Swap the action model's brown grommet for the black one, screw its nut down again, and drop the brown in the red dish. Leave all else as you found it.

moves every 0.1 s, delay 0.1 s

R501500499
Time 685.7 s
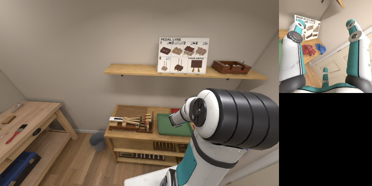C536 R609633368588521543538522410158t500410647i585472647m553573647r447573647l415472647e541539280

B504502496
B513506485
B525512471
R497500504 B535517459
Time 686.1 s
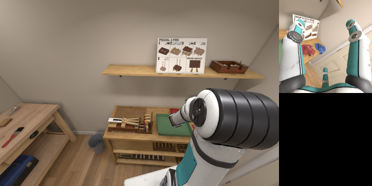C536 R608633368588522543538523410158t500410647i585472647m553573647r447573647l415472647e540539282

B543520451
B547521447
R501500500 B546521448
B540519454
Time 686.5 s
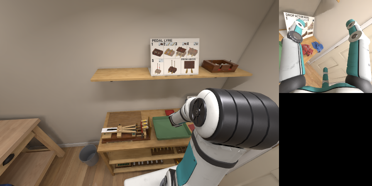C536 R609633368588521543538522410158t500410647i585472647m553573647r447573647l415472647e542539279

B531515463
B520509476
B508503490
hold
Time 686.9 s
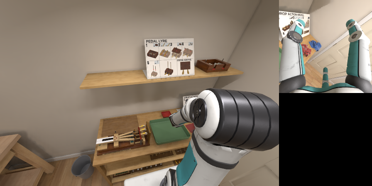C536 R609633367588521543538522410158t500410647i585472647m553573647r447573647l415472647e542539278

hold
hold
hold
hold
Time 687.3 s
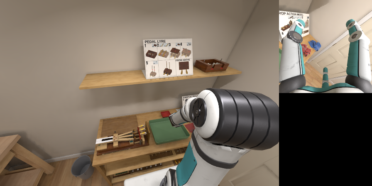C536 R609633368588521543538522410158t500410647i585472647m553573647r447573647l415472647e541539280

hold
hold
hold
Ri502499499l498499499
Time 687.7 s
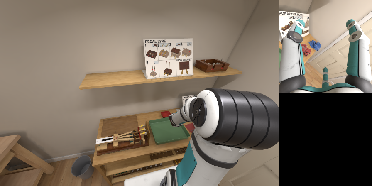C536 R609633368588521543538522410158t500410647i585472647m553573647r447573647l415472647e541539280

Ri510497495l490497495
Ri519494490l481494490
Ri518494489l482494489
Ri517495487l483495487
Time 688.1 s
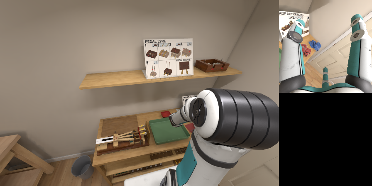C536 R609633368588521543538522410158t500410647i603466637m553573647r447573647l397466637e541539280

Ri509497492l491497492
Ri509497492l491497492
hold
Ri503499497l497499497
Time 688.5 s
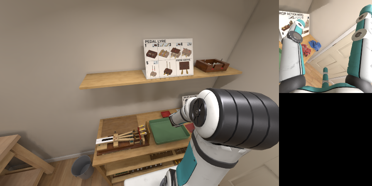C536 R609633368588521543538522410158t500410647i612464630m553573647r447573647l388464630e541539280

R499503499502501502500t500504500i501500499m498497500r502497500l499500499
R496507498506503506500t500507500m496494500r504494500
R493511497510505510500t500510500m494492500r506492500
R491513496512507512500t500510500m494492500r506492500
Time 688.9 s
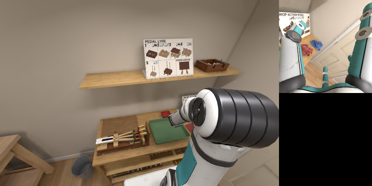C536 R607636367588525541532532411148t500418647i613464629m548566647r452566647l387464629e541539281

R490514496512508512500t500508500m494492500r506492500
R489513497513507512500t500506500m494492500r506492500
R488513498513507513500t500505500m494491500r506491500
R487513498513508513500t500506500m494491500r506491500
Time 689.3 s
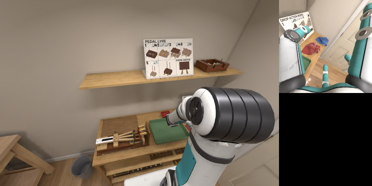C536 R602642366587534537515553417125t500428647i613464629m541556647r459556647l387464629e540539282

R487512498513508512500t500507500m494491500r506491500
R487511499514508511500t500508500m493491500r507491500
R486511499514508511500t500508500m493491500r507491500
R485510500513508511500t500508500m493491500r507491500
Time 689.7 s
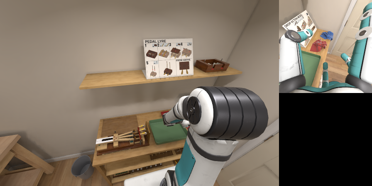C536 R596648365585541534495570429100t500437647i613464629m533545647r467545647l387464629e539540284

R485509500513508511500t500508500m493491500r507491500
R485509500514508511500t500508500m493491500r507491500
R484509501514508511500t500508500m493491500r507491500
R483508501514508511500t500509500m493491500r507491500
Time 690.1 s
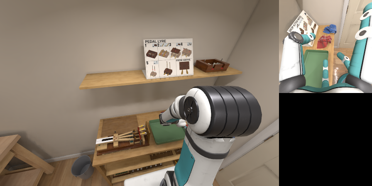C536 R588652366582547534475581447075t500447647i613464629m525534647r475534647l387464629e538540285

R483508501514508511500t500510500m493490500r507490500
R483508502514508511500t500511499m493490499r507490499
R483507502513508511500t500511499m493490499r507490499
R482507502513509511500t500511500m493491500r507491500
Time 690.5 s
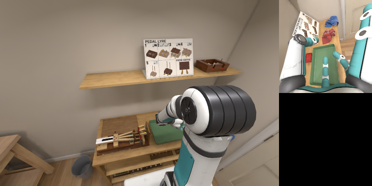C536 R581655367578553534457584468047t500461646i613464629m516523647r484523647l387464629e537540285

R482507502514509511500t500511500m497496500r503496500
R482507503514509511500t500511500m497496500r503496500
R481506503514508511500t500511500m498497500r502497500
R481506503513508510500t500508500m499499500r501499500
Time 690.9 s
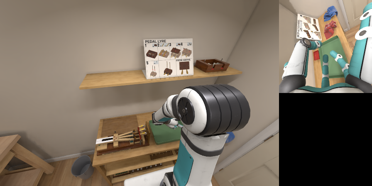C536 R572659368573558536441580493029t500475647i613464629m512517647r488517647l387464629e535540286

R480506502513509510500t500507496i498500502m495492496r505492496l502500502
R480506502514509511500t500501500i500499500m499499500r501499500l500499500
R480505503514509511500t500501501m501500500r499500500
R480505503513509511500t500508496i499501501m496495496r504495496l501501501
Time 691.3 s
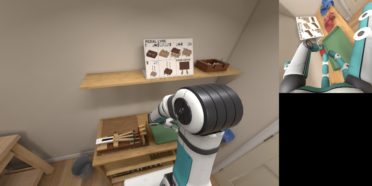C536 R563661370569561538430569517021t500480646i613463629m510514646r490514646l387463629e533541287

R480506503513509511500t500500501i500501500m501501501r499501501l500501500
R479506503513509511500t500500501m500500501r500500501
R479506502513509511500t500507497i498501502m497495497r504495497l502501502
R479507502513509511500t500499501i501499499m501502501r499502501l499499499
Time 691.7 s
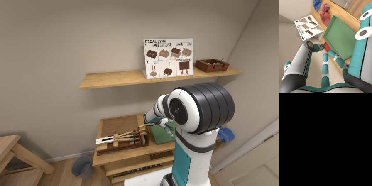C536 R553664371565564541424552539014t500484645i612464630m509512645r491512645l388464630e531541289

R479507502513509512500t500497502
R479508502513509512500
R479509501513509512500l499500499
R478510501512509511500
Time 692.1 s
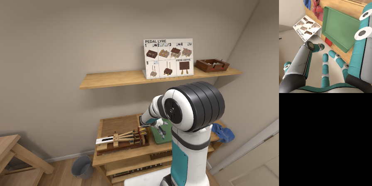C536 R543668372560566545424529558020t500482647i613463629m510515646r490515646l387463629e528542291

R478511501512509512500
R479512501512509512500
R479513500512509512500
R478515499512509513500
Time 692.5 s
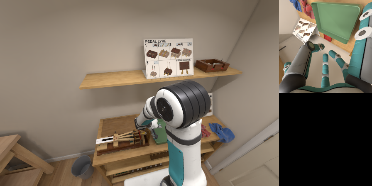C536 R533673373555567549430505571021t500482647i613463629m510515647r489515647l387463629e524544295

R477516498512509513500
R477517497511509513500
R477518497510510513500
R477518496510510514500
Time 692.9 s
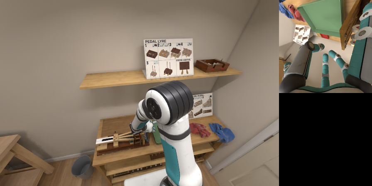C536 R523681372550568553442480579021t500482647i613463629m510515647r489515647l387463629e517547300

R476518495510510514500
R475517494509510514500
R474517493508511514500
R474516493508511514500
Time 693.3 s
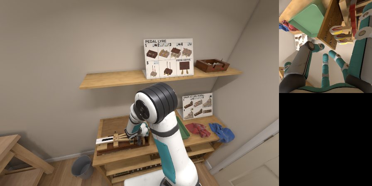C536 R511689370544570555462459583021t500482647i613463629m510515647r489515647l387463629e509552303

R473514493507511514500
R474512492506512514500
R476509492505511512500
R480507492504509510500
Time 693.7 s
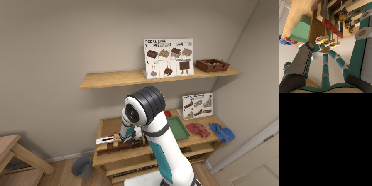C536 R500695367540573555485446583021t500482647i613463629m510515647r489515647l387463629e503555304

R488504494502505506500
R496501497501502503500
hold
hold
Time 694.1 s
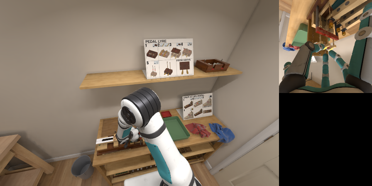C536 R496696366539574555493443582021t500482647i613463629m510515647r489515647l387463629e501556303

R501499500
hold
R501499499500501500500
R500499498500505502500
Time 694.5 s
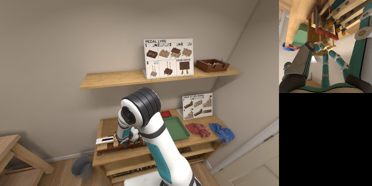C536 R496696366539574555493443582021t500482647i613463629m510515647r489515647l387463629e501556304

R498499497501510505500
R497500496502515507500
R496502496502517508500
R496503497502517508500
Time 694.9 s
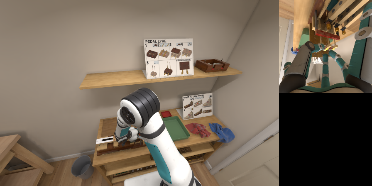C536 R494697365542577548514442580021t500482647i613463629m510515647r489515647l387463629e500556304

R496504498503517508500
R497506499503517508500
R497507501503517509500
R499508502503517509500
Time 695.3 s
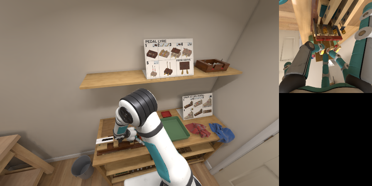C536 R492699364544580541541442570021t500482647i613463629m510515647r489515647l387463629e499558306

R501508502503516509500
R502507502503516509500
R502505502502517509500
R502504502502517509500
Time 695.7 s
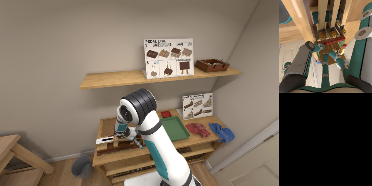C536 R492703365542584533564446555021t500482647i613463629m510515647r489515647l387463629e499560309

R503504502502517508500
R503503501501517508500
R502502500501518508500
R501500499501518508500
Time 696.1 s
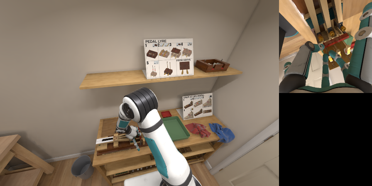C536 R493705366540589524582454534021t500482647i613463629m510515647r489515647l387463629e501561312

R501500499501517508500
R500500499501517508500
R500500499500517508500
R499500500500518508500
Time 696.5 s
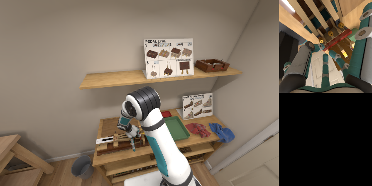C536 R492705365534593515593464511021t500482647i613463629m510515647r489515647l387463629e504560313

R498501500500518508500
R497503501500517508500
R497505501500516508500
R498509501500515507500
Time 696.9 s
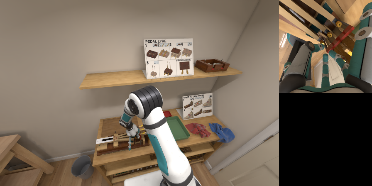C536 R490707366526596508596475487021t500482647i613463629m510515647r489515647l387463629e505561315

R498512501500513506500
R499516500500509504500
R501516499500505503500
R502510499
